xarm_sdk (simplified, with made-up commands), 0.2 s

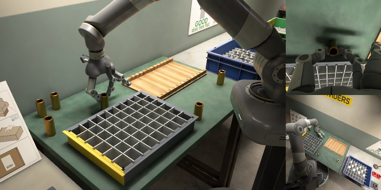R 655 -143 926, -6 -8 -100, -61 -78 10, 27, tips 0 -27 175, 30 118 163, 0 24 178, -30 117 163. Base. Camera 433 822 1501, 5 -86 -51, -100 -7 2
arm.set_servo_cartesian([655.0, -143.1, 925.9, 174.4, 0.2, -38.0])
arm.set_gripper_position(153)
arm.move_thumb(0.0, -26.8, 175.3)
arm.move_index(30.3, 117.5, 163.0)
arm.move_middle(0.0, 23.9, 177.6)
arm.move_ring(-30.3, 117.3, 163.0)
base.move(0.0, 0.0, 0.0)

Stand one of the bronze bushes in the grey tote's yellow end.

arm.set_servo_cartesian([655.1, -143.1, 933.7, 174.4, 0.2, -38.0])
arm.set_gripper_position(71)
arm.move_thumb(0.0, -3.2, 166.5)
arm.move_index(30.3, 109.5, 169.0)
arm.move_middle(0.0, -10.7, 161.4)
arm.move_ring(-30.3, 109.3, 169.0)
base.move(0.1, 0.0, 0.0)
